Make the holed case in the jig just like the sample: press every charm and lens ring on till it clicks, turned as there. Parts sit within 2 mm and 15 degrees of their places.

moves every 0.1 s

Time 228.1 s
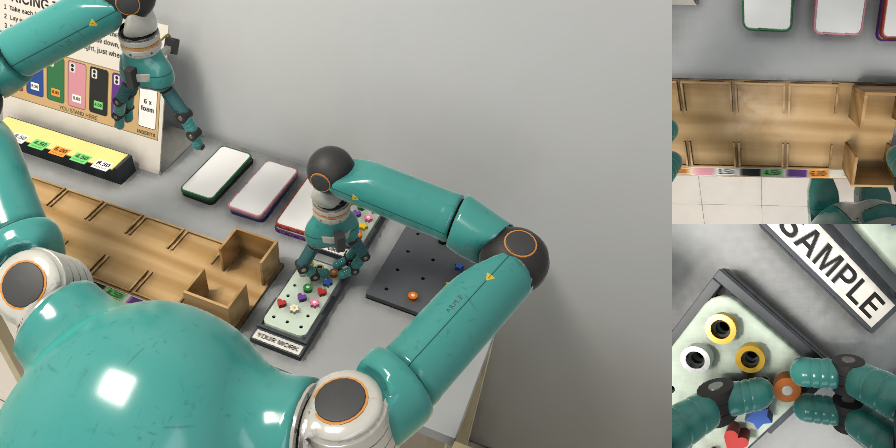C544 R497728456500600500594500534011t500485629i512512630m488513631e559676416 L426671485501600501590500457126t500575645i512426647m488426647e361648471

R500499500
R500493500i500501500
R502485500t500499500i500503500m500502500
R514482498500502500500
R528483495500503499500i500502500
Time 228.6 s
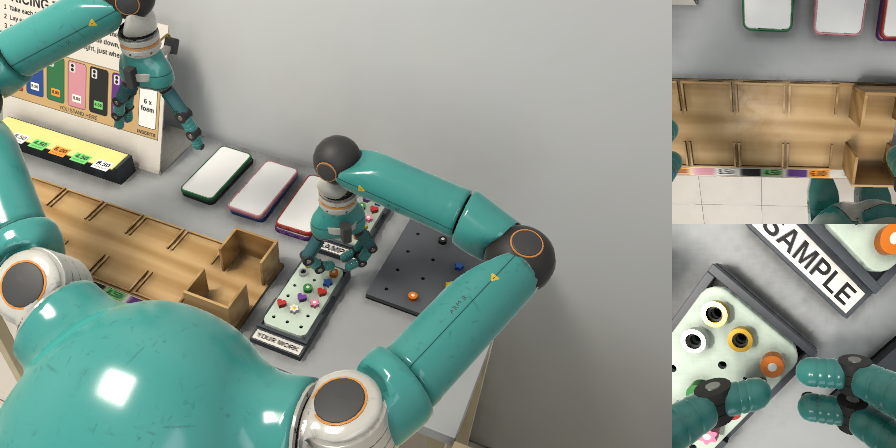C544 R501721455501600500595499532015t500484629i512515630m488515631e561674414 L426671485501600501590500457126t500575645i512426647m488426647e361648471

R541489493501505498500
R549495492501507498500e525496466
R553499491500507497500e524495463
R553500491500507497500
R553500491500507497500
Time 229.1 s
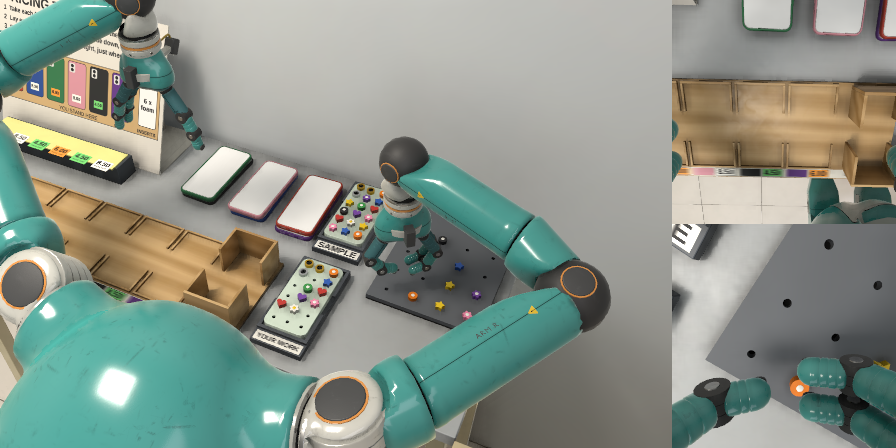C544 R529719451505600501598495520015t500484629i512516630m488516631e573672396 L426671485501600501590500457126t500575645i512426647m488426647e361648471

R553500491501507497500
R552503491501507497500
R550506492500507497500
R541508494500506498500
R530508495500504498500
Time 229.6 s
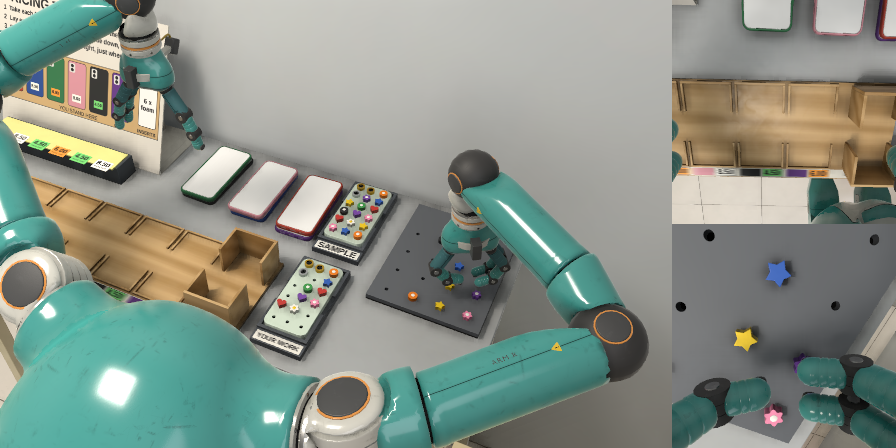C544 R556722446509600501599491508015t500484629i512516630m488516631e580673379 L426671485501600501590500457126t500575645i512426647m488426647e361648471

R515505497
R504502499
hold
hold
R500510500
R500519500
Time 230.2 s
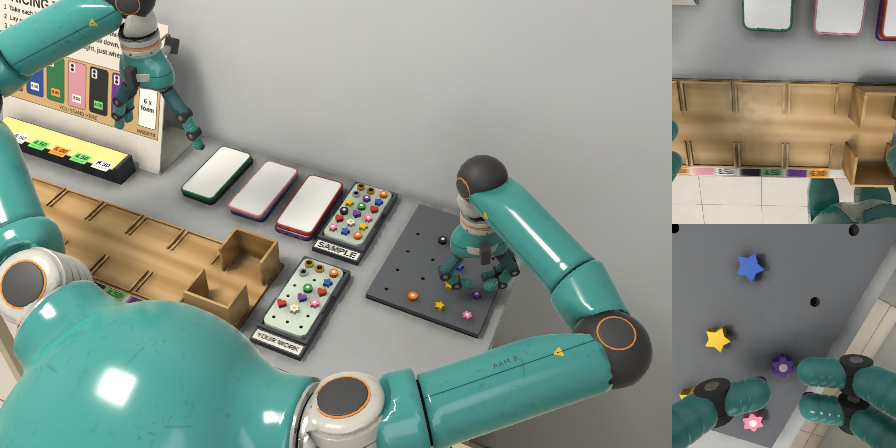C544 R558725446511599501599489507015t500484629i512516630m488516631e581674377 L426671485501600501590500457126t500575645i512426647m488426647e361648471

R500517500
R500509500t500504500i500496500m500495500e500498498
Rt500505500i500495500e500498499
Rt500505500i500495500m500495500
Rt500504500i500495500m500495500
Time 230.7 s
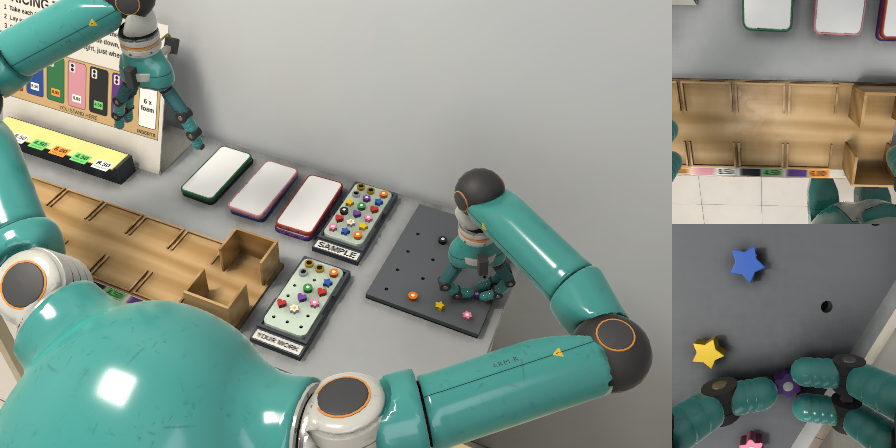C544 R558729446511599501599489507007t500488629i512511631m488511631e581675377 L426671485501600501590500457126t500575645i512426647m488426647e361648471

Rt500503500i500495500m500495500
Rt500498500i500500499m500494500
Rt500500499i500499499m500498499
Rt500502498i500498498m500498498
hold
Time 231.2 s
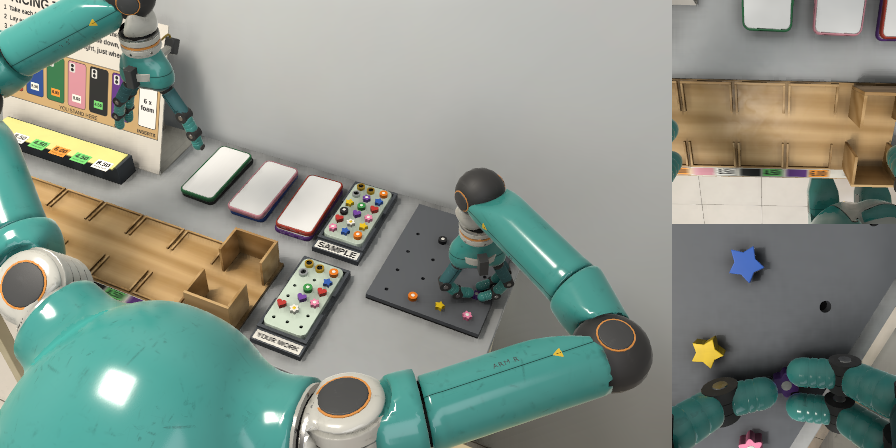C544 R558729446511599501599489507005t500488629i512510630m488509631e581675377 L426671485501600501590500457126t500575645i512426647m488426647e361648471

Rm500498498
hold
R500496500
R499492500i500497499
R497487501
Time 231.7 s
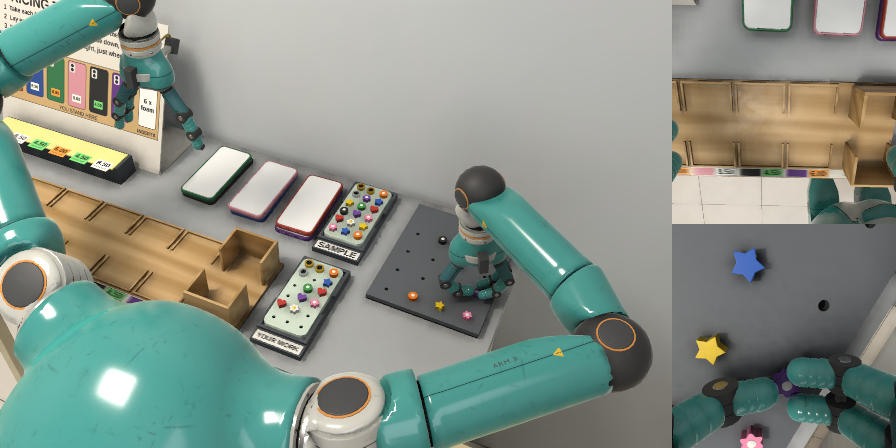C544 R558728446511599501599489507004t500488629i512510630m488509631e581674377 L426671485501600501590500457126t500575645i512426647m488426647e361648471

R493484501
R482481502t500503499
R468481503
R454488505
R445495506e487495534
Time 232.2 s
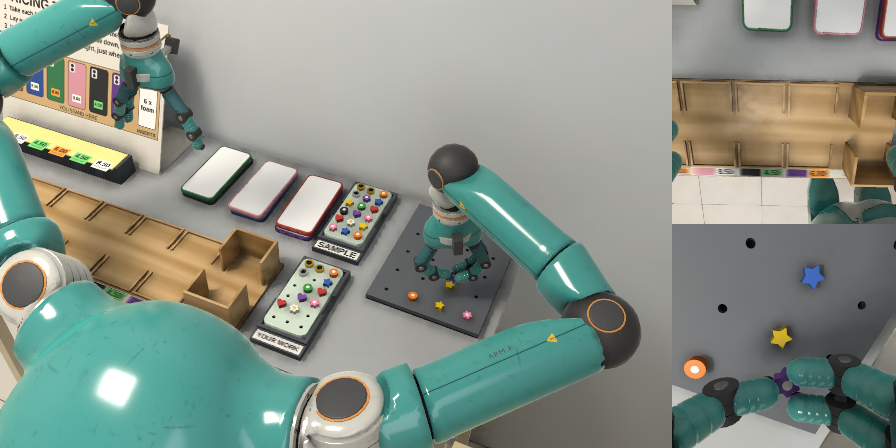C544 R544719447511599501599489507004t500488629i512510631m488509631e578672385 L426671485501600501590500457126t500575645i512426647m488426647e361648471

R441499506500499500500e483494538
R441500506m500497498
R441500506
R441500507
R441501507
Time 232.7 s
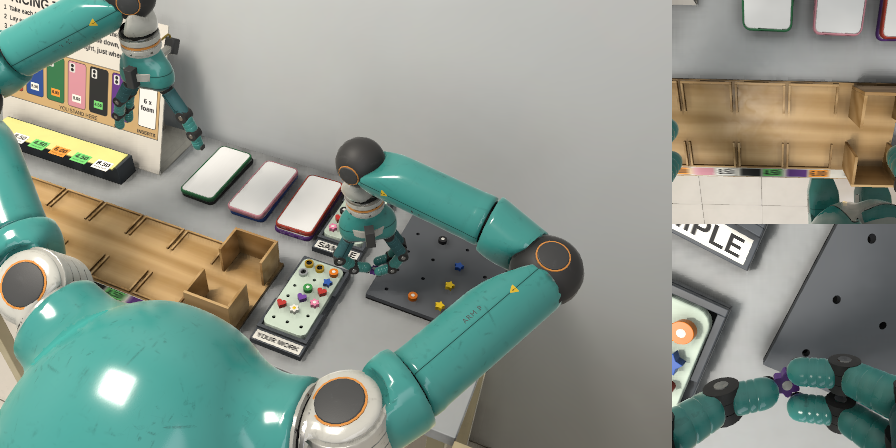C544 R511718451511599501599489508004t500488629i512510631m488509631e565670408 L426671485501600501590500457126t500575645i512426647m488426647e361648471

R444502506e463496538
R454503505500499500500e469497529
R467503503e476498520
R483502502
hold
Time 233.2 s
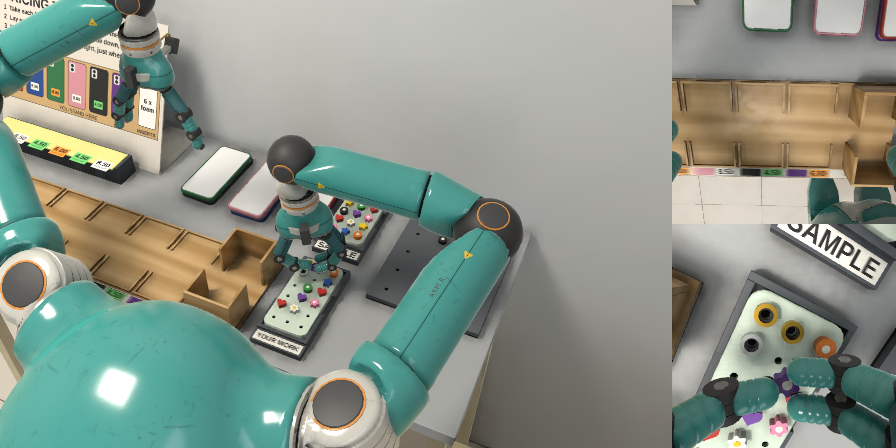C544 R489720453511599501599489509004t500488629i512510631m488509631e550669422 L426671485501600501590500457126t500575645i512426647m488426647e361648471

R500500500500500501500
hold
R500501500
R500508500
R499513499
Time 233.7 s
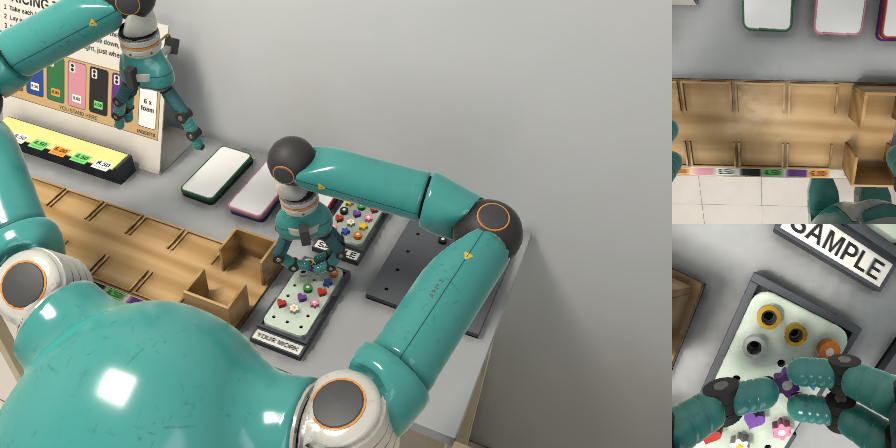C544 R489721453510599501599490509004t500488629i512510631m488509631e550670422 L426671485501600501590500457126t500575645i512426647m488426647e361648471

R499512499
R500508500
R500506500
R500505500
R500503500
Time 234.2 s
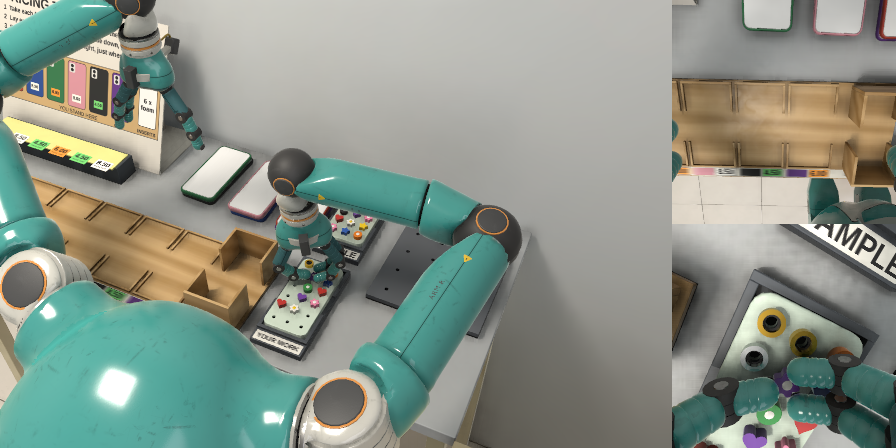C544 R489726453510599501599490509004t500488629i512510631m488509631e551672423 L426671485501600501590500457126t500575645i512426647m488426647e361648471

hold
hold
hold
R500502500
R500504500
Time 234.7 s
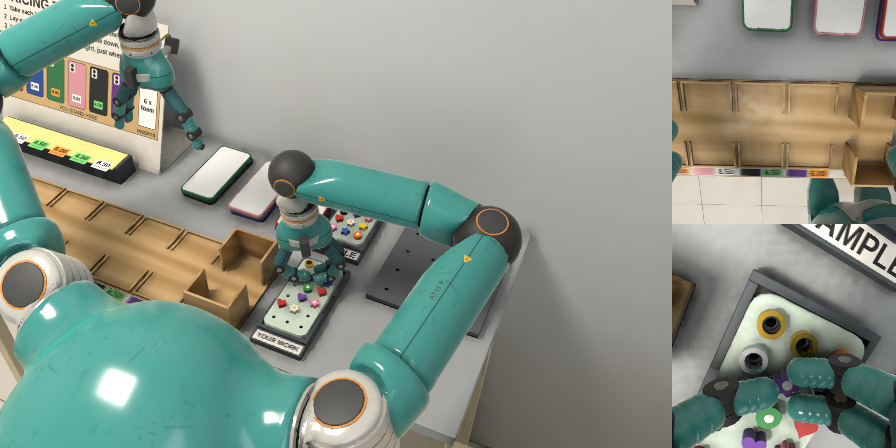C544 R489726453510599501599490509004t500488629i512510631m488509631e551673423 L426671485501600501590500457126t500575645i512426647m488426647e361648471

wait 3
Rt500502499i500498499m500499499
Rt500500499i500501499m500502499
Rt500498500i500503500m500504500
hold
Rt500498501m500504501
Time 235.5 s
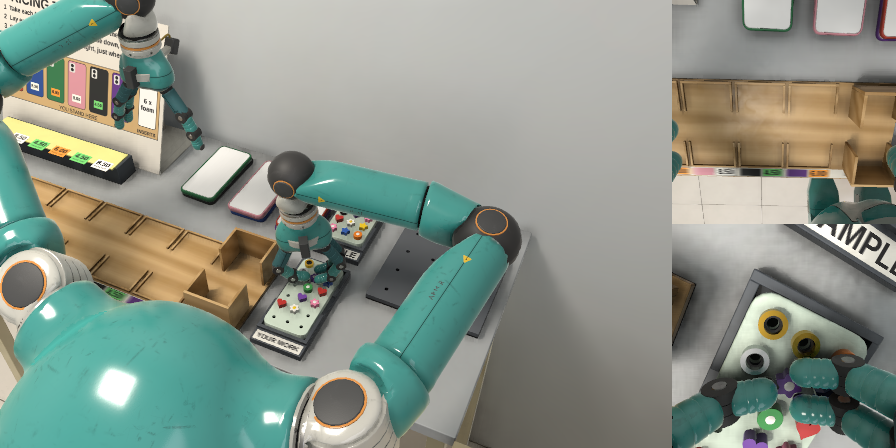C544 R489727453510599501599489509007t500487629i512512630m488511630e551673423 L426671485501600501590500457126t500575645i512426647m488426647e361648471

Ri500502501
R501495500m500503501
R502490500m500503501
R507492501500500501500m500501500
R511497501500500502500i500499500m500499500
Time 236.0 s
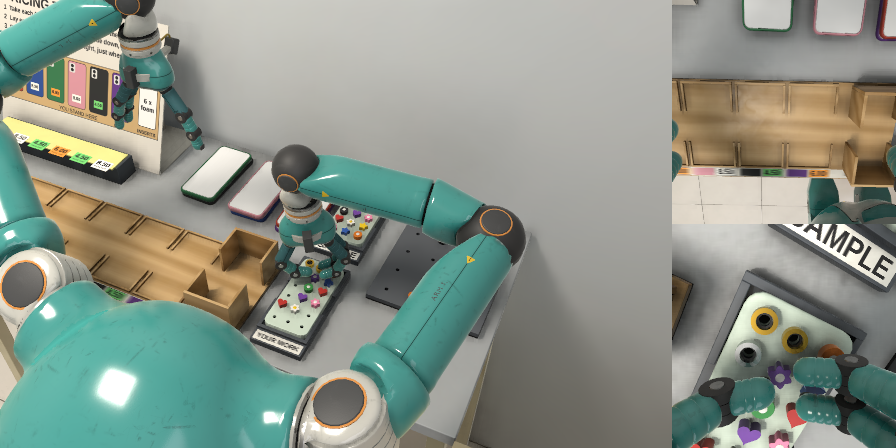C544 R491724453509600501599491509011t500486630i512513631m488514631e552672422 L426671485501600501590500457126t500575645i512426647m488426647e361648471

R509502501
R503505500
R500506500
R500505500
hold
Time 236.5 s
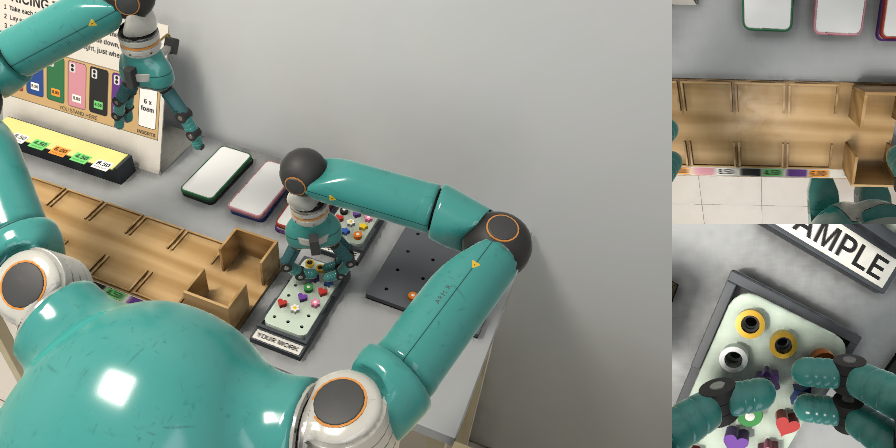C544 R492726453508600501599492509009t500487629i512512631m488513631e554673420 L426671485501600501590500457126t500575645i512426647m488426647e361648471

hold
R500495500
R502489501t500496501i500504500m500503500
R512485506500502500500
R525486512500504500500i500503500
R537491517500505500500
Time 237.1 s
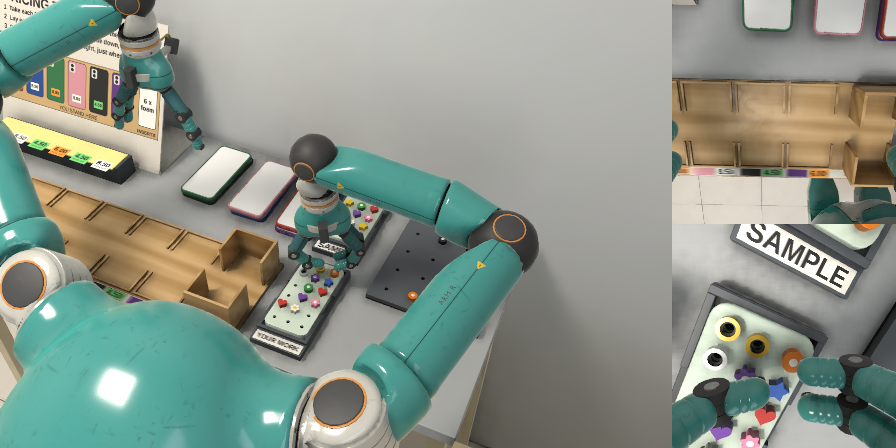C544 R498720456509600501599491506016t500483630i512516631m488515631e556671418 L426671485501600501590500457126t500575645i512426647m488426647e361648471

R545497521500506499500e517499483
R549499523500507499500e515499484
R549499523500507499500
R548500522500507499500
R548500522501507500500
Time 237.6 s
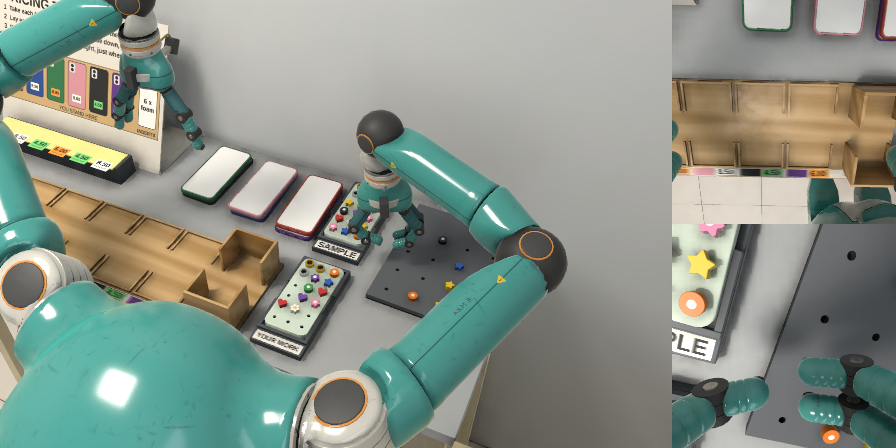C544 R524719468509600499599490493016t500483630i512516631m488516631e563671410 L426671485501600501590500457126t500575645i512426647m488426647e361648471

R549503523501507500500
R547506522500507499500
R538507518500506499500
R526507513501504499500
R513505507501502499500
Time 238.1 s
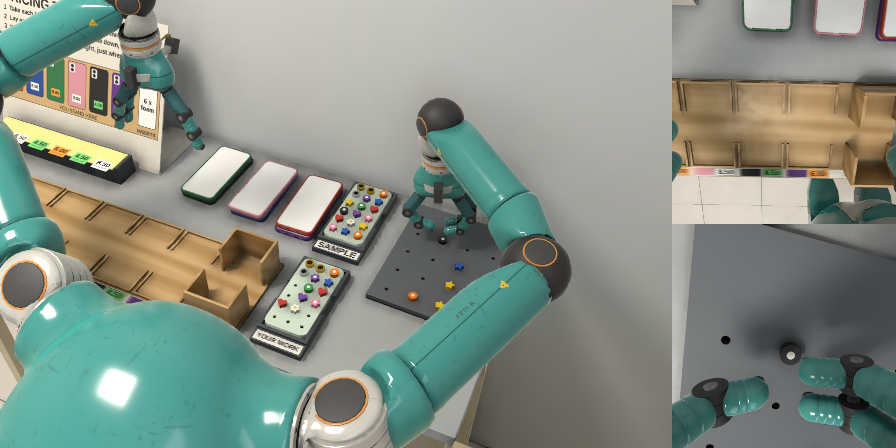C544 R547722478510600498598490482016t500483630i512516631m488516631e565674410 L426671485501600501590500457126t500575645i512426647m488426647e361648471

R504502502
hold
hold
hold
hold
R499512500
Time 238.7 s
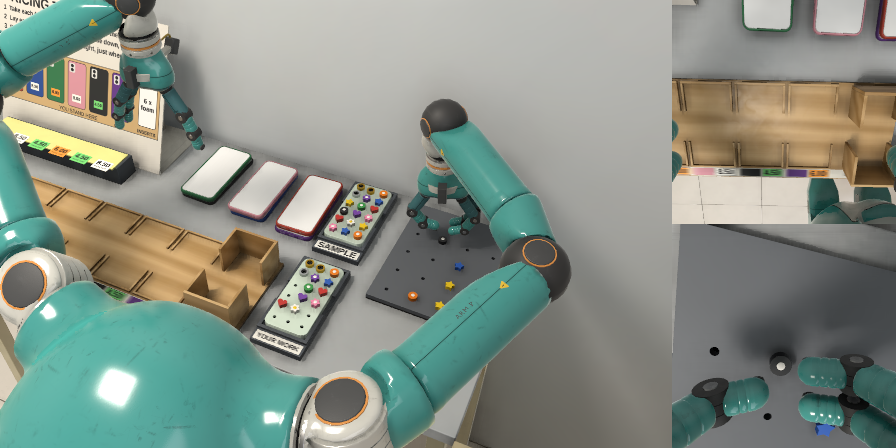C544 R548723479510599498598490481016t500483630i512516631m488516631e565674410 L426671485501600501590500457126t500575645i512426647m488426647e361648471

R499523500
R499519500
R499509500t500506500i500496500m500496500
R500503500i500495500m500495500
Rt500506500i500495500m500495500
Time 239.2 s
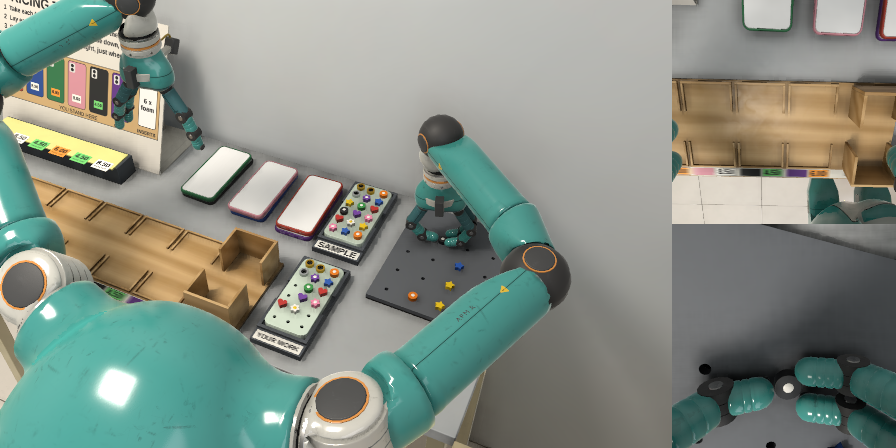C544 R547730479510599498598490481010t500487630i512513631m488513631e565678410 L426671485501600501590500457126t500575645i512426647m488426647e361648471

Rt500504500i500495500m500495500
R500500500t500499499i500499499m500499499
Rt500501498i500498499m500498499
Rt500502497i500498498m500498498
Rt500504498m500497499
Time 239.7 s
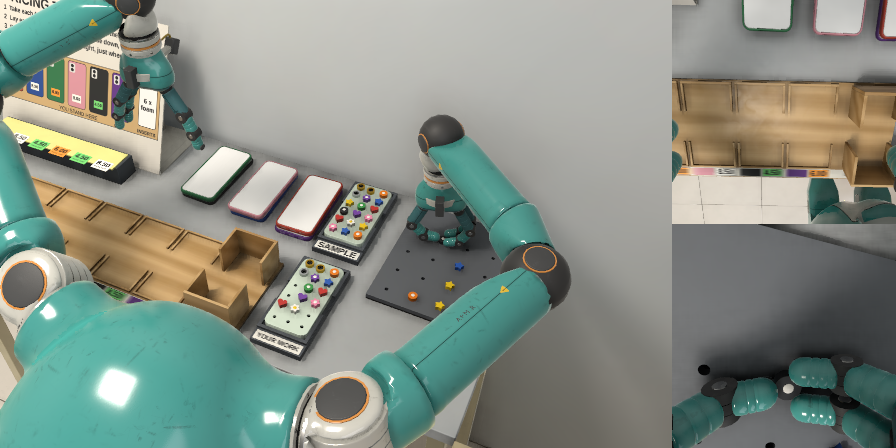C544 R548730479510599498598490481006t500488629i512511631m488511631e565678409 L426671485501600501590500457126t500575645i512426647m488426647e361648471

Rt500503499i500498499
R500496500
R499491500
R497485499i500497499
R493482496
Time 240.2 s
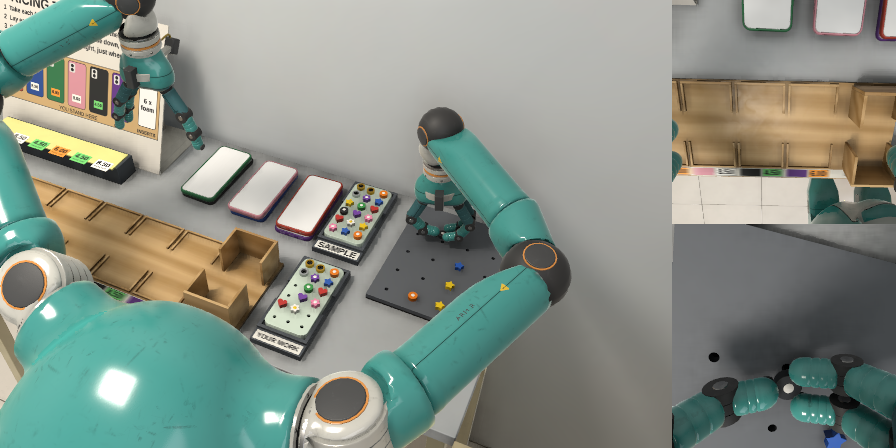C544 R547725478510599498598490481006t500488629i512511631m488511631e565676410 L426671485501600501590500457126t500575645i512426647m488426647e361648471

R484481491
R474482486e499488499
R462487481e497489500
R454494477e496493503
R451499475499499500500
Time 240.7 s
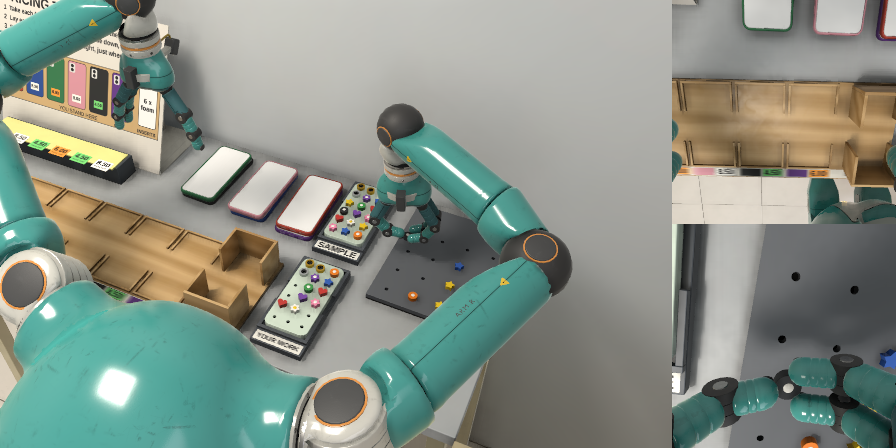C544 R527718469510599499598489481006t500488629i512511631m488511631e564671409 L426671485501600501590500457126t500575645i512426647m488426647e361648471

R451500475
R450500475
R450500476
R451500476
R451501475e478493518
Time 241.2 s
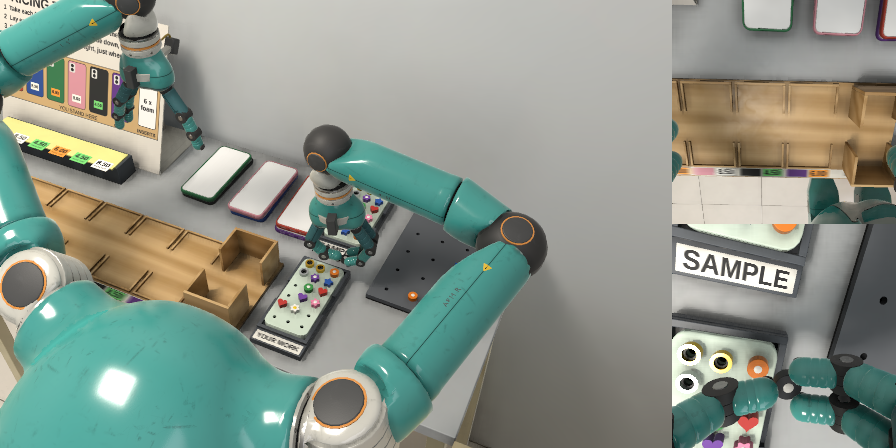C544 R499719455510599498598490482006t500488629i512511631m488511631e557670416 L426671485501600501590500457126t500575645i512426647m488426647e361648471

R450502475500499500500
R452503476
R461503481
R472503487
R486502493
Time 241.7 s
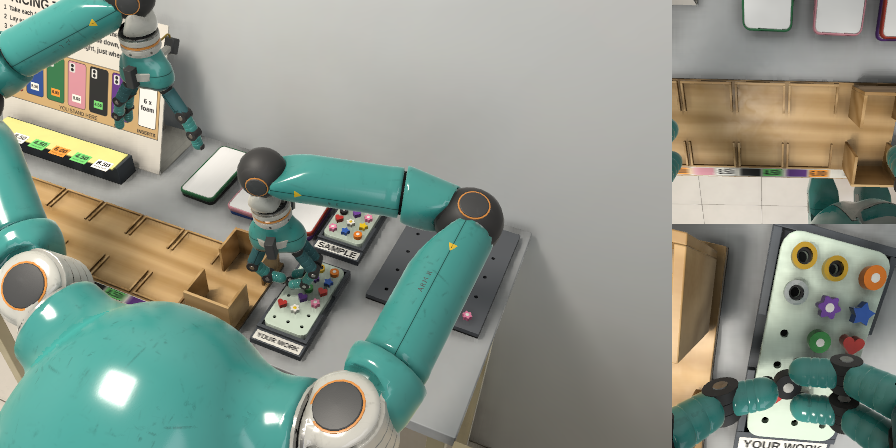C544 R478720444511599498598489483006t500488629i512511631m488511631e544667426 L426671485501600501590500457126t500575645i512426647m488426647e361648471

R496501498
hold
hold
R500508500
R500515500
R500514501
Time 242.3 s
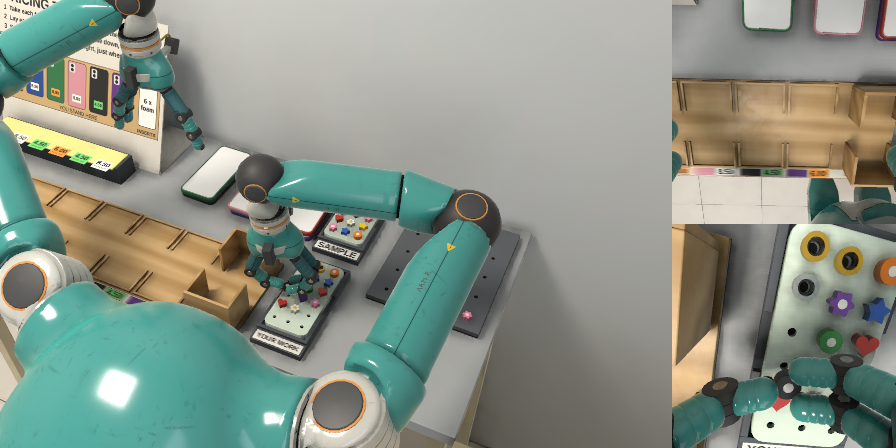C544 R478723444510599498598490483006t500488629i512511631m488511631e544669427 L426671485501600501590500457126t500575645i512426647m488426647e361648471

R500509501
R500506500
R500505500
hold
hold
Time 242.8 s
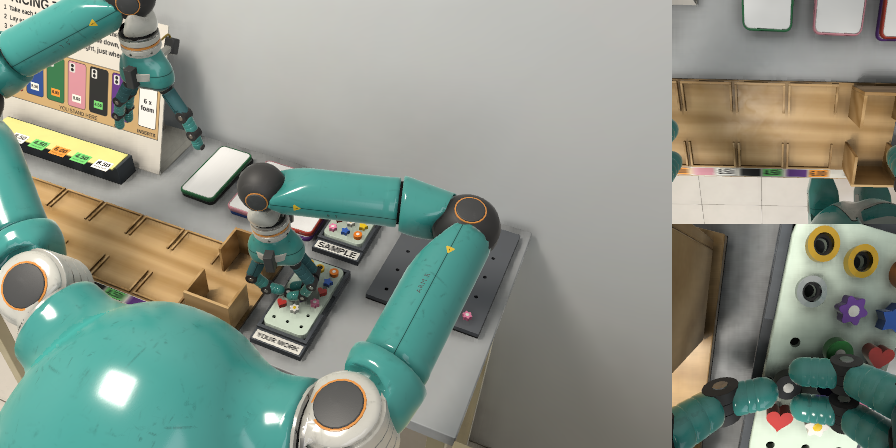C544 R478727444510599498598490483006t500488629i512511631m488511631e544671427 L426671485501600501590500457126t500575645i512426647m488426647e361648471

hold
R500502500i500496498m500497498
R500504500
hold
R500503500
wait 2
Rt500501499i500498499m500498499
Rt500500501i500499500m500501500
Rt500498500i500502500m500502500
